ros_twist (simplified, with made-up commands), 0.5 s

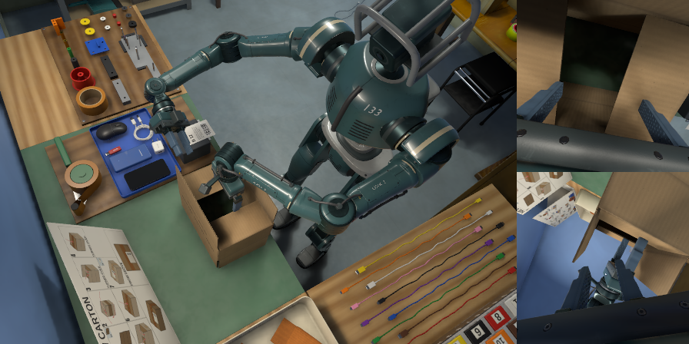R 546 -202 271, 7 96 -27, -79 -11 -61, 36. L 488 -50 199, -1 -1 -100, -6 -100 1, 110. Base. Camera 794 374 1268, -35 -35 -87, -82 56 11

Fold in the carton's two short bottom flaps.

right_twist: {linear: {x: 0.070, y: -0.018, z: 0.009}, angular: {x: -0.03, y: 1.09, z: -0.30}}
right_gripper: {position: 0.036}
left_twist: {linear: {x: 0.000, y: 0.000, z: 0.000}, angular: {x: 0.00, y: 0.00, z: 0.00}}
left_gripper: {position: 0.110}
cmd_vel: {linear: {x: 0.000, y: 0.000}, angular: {z: 0.000}}
